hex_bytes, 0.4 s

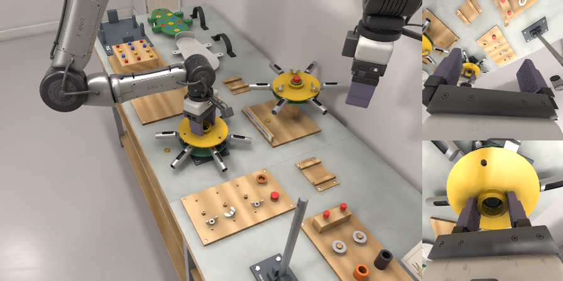R -21 674 790, 5 100 -4, -58 0 -82, 48. L 282 381 566, 0 100 0, -37 0 -93, 94. Base. Camera 756, 0 68 73, 100 0 0

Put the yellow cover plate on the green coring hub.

7E880185F7EF891802993800800800800800800004800800800
